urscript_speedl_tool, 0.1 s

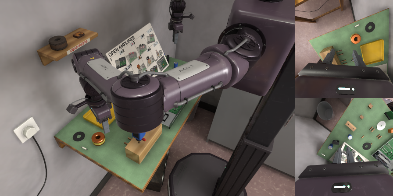R 165 624 1166, 0 100 0, 21 0 -98, 15. L -177 623 508, 0 100 0, -56 0 83, 58. Base. Camera 804, 0 69 72, 100 1 0

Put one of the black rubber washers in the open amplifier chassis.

speedl(in_tool([-0.001, -0.002, 0.070, 0.00, 0.00, 0.00]), a=5) # right
rq_move(221) # right
speedl(in_tool([0.001, -0.001, 0.070, 0.00, 0.00, 0.00]), a=5) # left
rq_move(121) # left
set_base([0.000, 0.000, 0.00])
